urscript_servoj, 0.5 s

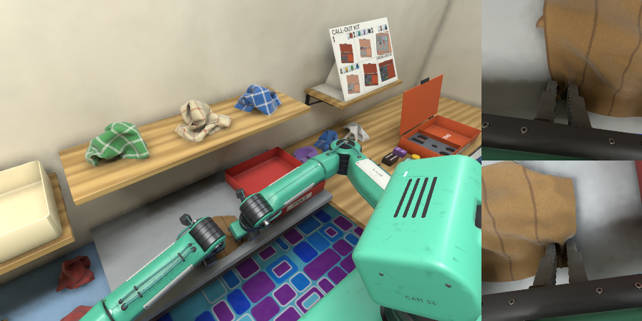R joints 85 26 -93 119 -117 89 -84, 516 -43 856, 35 -2 -94, -5 -100 0, 15. L joints 71 37 -77 123 58 -96 79, 517 108 856, 33 -2 -94, -4 -100 1, 15. Torso joints 544. Base. Camera 65 281 1605, 64 -46 -61, -59 -81 -1
servoj([1.4884, 0.4587, -1.6311, 2.0693, -2.0441, 1.5576, -1.4680]) # right
rq_move(221) # right
servoj([1.2330, 0.6380, -1.3433, 2.1476, 1.0168, -1.6701, 1.3798]) # left
rq_move(221) # left
set_torso([0.544])
set_base([0.000, 0.000, 0.0000])

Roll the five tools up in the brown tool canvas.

servoj([1.4857, 0.4410, -1.6332, 2.0576, -2.0466, 1.5589, -1.4622]) # right
rq_move(251) # right
servoj([1.2294, 0.6241, -1.3483, 2.1441, 1.0069, -1.6717, 1.3904]) # left
rq_move(252) # left
set_base([0.000, 0.000, 0.0002])
